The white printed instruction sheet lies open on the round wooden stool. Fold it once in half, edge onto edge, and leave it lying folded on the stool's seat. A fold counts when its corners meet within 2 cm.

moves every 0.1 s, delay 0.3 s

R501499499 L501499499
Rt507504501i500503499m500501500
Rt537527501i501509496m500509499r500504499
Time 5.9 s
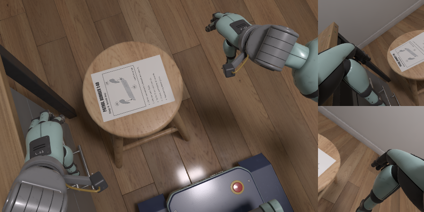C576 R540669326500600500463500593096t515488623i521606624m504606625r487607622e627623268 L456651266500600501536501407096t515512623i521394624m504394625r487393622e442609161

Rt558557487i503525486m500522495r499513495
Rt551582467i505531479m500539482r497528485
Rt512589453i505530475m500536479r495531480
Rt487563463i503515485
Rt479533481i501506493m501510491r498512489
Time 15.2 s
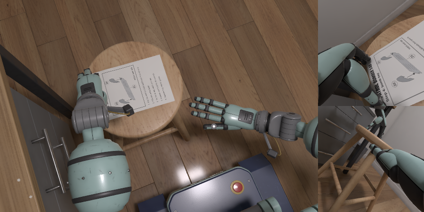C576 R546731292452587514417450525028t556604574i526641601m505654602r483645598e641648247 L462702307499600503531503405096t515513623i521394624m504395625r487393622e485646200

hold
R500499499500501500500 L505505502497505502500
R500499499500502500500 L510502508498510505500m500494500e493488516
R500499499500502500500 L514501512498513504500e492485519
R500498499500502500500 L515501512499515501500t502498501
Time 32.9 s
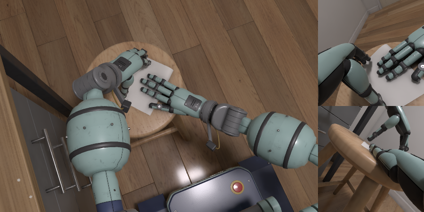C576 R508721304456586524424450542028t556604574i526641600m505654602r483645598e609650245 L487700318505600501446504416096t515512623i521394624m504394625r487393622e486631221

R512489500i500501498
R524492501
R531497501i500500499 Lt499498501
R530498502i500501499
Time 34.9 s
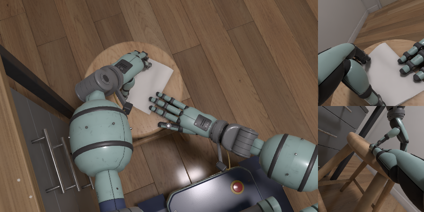C576 R514722290456586524424449542029t556604574i526643598m505654602r483645598e620657233 L487702318505600501446503416096t515512623i521394624m504393625r487393622e487631222

Rt500499502i501500499
R502497499i501500499 L502496495
R502485499i501500498 L505489496t500498500
R504473498t500499502i500500498 L503477500
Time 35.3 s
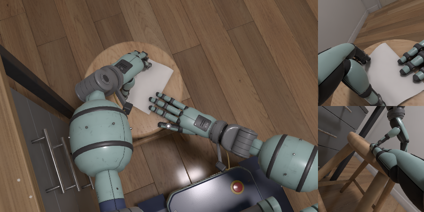C576 R514722290455586524425449542029t555605573i526644597m505654601r483646597e619657233 L487702318505600501446503416096t515512623i521394624m504393625r487393622e487631222

R509463497t501500500i500500499 L497464505t500502500
R515463496 L491458510t500503500m500499500
R520466495t499501499i500501499 L487458512
R521473495i500501499 L486464511
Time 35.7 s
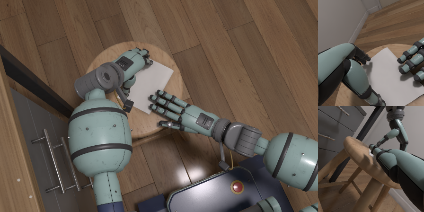C576 R516714290456587524424450542030t556603575i527642599m505654602r483645598e624657233 L488696319505600501446503416096t515509623i521394624m504394625r487393622e486632220

R520479496i500501498 L488473508
R514487497t501500500i500503497 L493484503
Ri500502497 L497492499
R501499499
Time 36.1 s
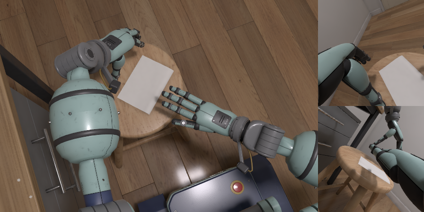C576 R524701288456587524424450542029t556604575i527641600m505654602r483645598e637655234 L482680325505600501446504416096t515512623i521394624m504393626r487393622e483625224

hold
Rt499500500
hold
hold
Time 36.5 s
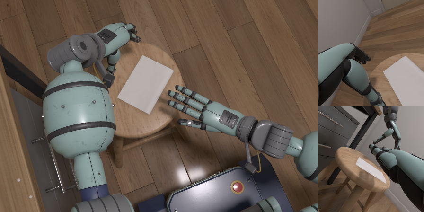C576 R527699288456587524424450542030t557604574i527643597m505654602r483645598e642654234 L480678326505600501446503416096t515512623i521394624m504393626r487393622e482621227

hold
hold
hold
hold
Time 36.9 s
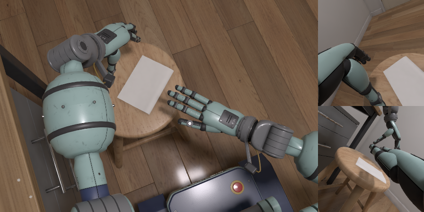C576 R527699288456587524424450542030t555604574i527643597m505654602r483645598e642654235 L480678326505600501446503416096t515512623i521394624m504393626r487393622e482621227

hold
hold
hold
hold
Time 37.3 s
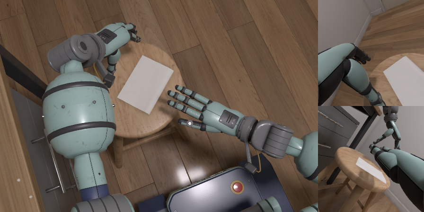C576 R527699288456587524424450542030t556604574i527643597m505654602r483645598e642654235 L481678326505600501446503416096t515512623i521394624m504393626r487393622e482621227

done
